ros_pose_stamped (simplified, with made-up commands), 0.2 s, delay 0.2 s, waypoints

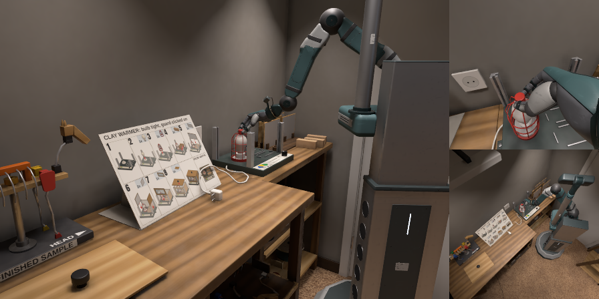R 206 595 155, -36 64 -68, 88 47 -2, 7, tips 16 33 124, 16 65 125, 7 45 62. Base. Camera -1246 592 471, 96 5 -27, 6 -100 0
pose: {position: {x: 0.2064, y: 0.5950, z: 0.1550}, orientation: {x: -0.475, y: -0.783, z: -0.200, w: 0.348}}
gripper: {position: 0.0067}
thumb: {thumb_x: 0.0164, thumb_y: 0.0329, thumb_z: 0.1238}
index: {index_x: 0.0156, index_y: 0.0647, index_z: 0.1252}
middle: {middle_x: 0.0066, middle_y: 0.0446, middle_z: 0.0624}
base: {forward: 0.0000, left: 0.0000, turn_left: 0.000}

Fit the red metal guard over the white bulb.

pose: {position: {x: 0.2059, y: 0.5946, z: 0.1612}, orientation: {x: -0.479, y: -0.779, z: -0.199, w: 0.352}}
gripper: {position: 0.0000}
thumb: {thumb_x: 0.0191, thumb_y: 0.0618, thumb_z: 0.1111}
index: {index_x: 0.0203, index_y: 0.0357, index_z: 0.1132}
middle: {middle_x: 0.0066, middle_y: 0.0446, middle_z: 0.0623}
base: {forward: 0.0000, left: 0.0000, turn_left: -0.001}
